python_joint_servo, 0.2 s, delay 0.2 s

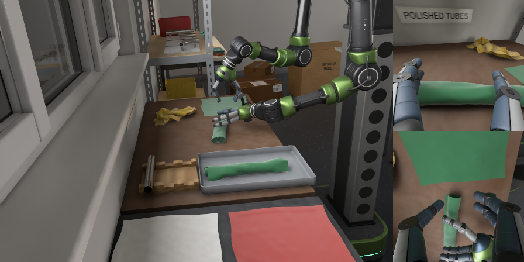R joints -27 -1 112 -18 -76 -153, 478 -59 887, 0 0 -100, -100 3 0, 56, tips 0 -37 145, 12 36 146, -12 36 147. L joints -5 -15 91 87 -47 -5, 536 82 855, 96 -22 -20, -23 -97 -8, 126, tips 0 75 146, 12 -74 146, -12 -74 146. Torso joints 656. Base. Camera 677 1422 1370, -3 -92 -39, -100 6 -7
right.servo_j([-0.463, -0.015, 1.956, -0.319, -1.319, -2.664])
right.gripper.move(0.056)
right.move_thumb(0.000, -0.037, 0.145)
right.move_index(0.012, 0.036, 0.146)
right.move_middle(-0.012, 0.036, 0.147)
left.servo_j([-0.089, -0.270, 1.592, 1.518, -0.824, -0.084])
left.gripper.move(0.126)
left.move_thumb(0.000, 0.075, 0.146)
left.move_index(0.012, -0.074, 0.146)
left.move_middle(-0.012, -0.074, 0.146)
torso.move(0.656)
base.move(0.000, 0.000, 0.000)

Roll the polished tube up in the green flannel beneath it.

left.servo_j([-0.078, -0.258, 1.563, 1.528, -0.845, -0.106])
